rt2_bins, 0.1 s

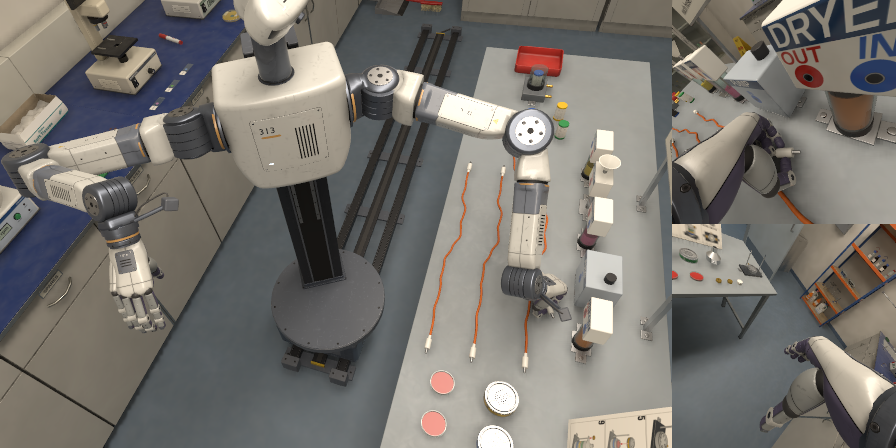R 421 -327 1116, 0 0 -100, 100 0 0, 96, tips 15 -12 123, 21 106 124, 4 106 125, -13 107 122, -28 104 102. L 495 534 796, 10 4 -99, 39 -92 0, 6, tips 17 -32 106, 18 -62 108, 6 -43 74, -10 -40 66, -21 -39 60. Base. Camera 973 8 1928, -62 5 -78, 20 98 -10

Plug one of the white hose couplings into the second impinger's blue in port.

0 128 128 128 128 128 128 0 128 128 128 128 128 128 128 128 128 128 128 128 128 128 128 128 128 128 128 128 128 246 128 128 128 128 128 128 128 128 128 128 128 128 128 128 128 128 128 128
